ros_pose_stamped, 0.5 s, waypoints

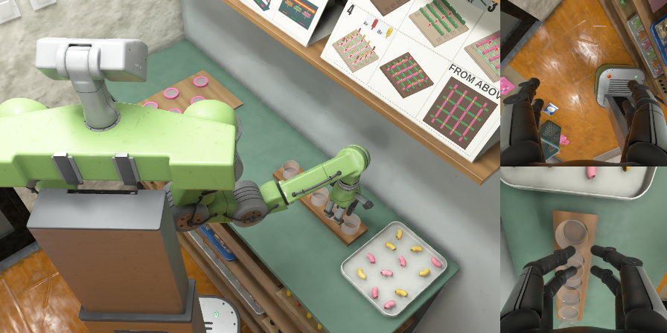R 209 -548 90, 0 0 -100, -74 68 0, 22, tips 18 -19 147, 18 19 147, -18 18 147, -18 -19 147. L 316 369 67, 0 0 -100, 0 -100 0, 126, tips 18 74 147, 18 -74 147, -18 -74 147, -18 74 147. Base. Camera -617 -311 1333, 63 3 -78, 3 -100 -1
right_pose: {position: {x: 0.2089, y: -0.5484, z: 0.0904}, orientation: {x: 0.402, y: -0.916, z: 0.000, w: 0.001}}
right_gripper: {position: 0.0216}
right_thumb: {thumb_x: 0.0182, thumb_y: -0.0191, thumb_z: 0.1465}
right_index: {index_x: 0.0184, index_y: 0.0185, index_z: 0.1465}
right_middle: {middle_x: -0.0184, middle_y: 0.0185, middle_z: 0.1465}
right_ring: {ring_x: -0.0184, ring_y: -0.0188, ring_z: 0.1466}
left_pose: {position: {x: 0.3157, y: 0.3686, z: 0.0667}, orientation: {x: -1.000, y: 0.000, z: 0.001, w: 0.001}}
left_gripper: {position: 0.1261}
left_thumb: {thumb_x: 0.0184, thumb_y: 0.0740, thumb_z: 0.1466}
left_index: {index_x: 0.0184, index_y: -0.0741, index_z: 0.1465}
left_middle: {middle_x: -0.0184, middle_y: -0.0741, middle_z: 0.1465}
left_ring: {ring_x: -0.0184, ring_y: 0.0741, ring_z: 0.1465}
base: {forward: 0.0000, left: 0.0000, turn_left: 0.000}

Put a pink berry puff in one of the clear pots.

right_pose: {position: {x: 0.2070, y: -0.5491, z: 0.0902}, orientation: {x: 0.402, y: -0.916, z: 0.000, w: 0.001}}
right_gripper: {position: 0.0220}
right_thumb: {thumb_x: 0.0182, thumb_y: -0.0192, thumb_z: 0.1470}
right_index: {index_x: 0.0184, index_y: 0.0189, index_z: 0.1466}
right_middle: {middle_x: -0.0184, middle_y: 0.0188, middle_z: 0.1466}
right_ring: {ring_x: -0.0184, ring_y: -0.0192, ring_z: 0.1467}
left_pose: {position: {x: 0.3141, y: 0.3678, z: 0.0677}, orientation: {x: -1.000, y: 0.000, z: 0.000, w: 0.001}}
base: {forward: -0.0841, left: -0.0797, turn_left: 0.001}
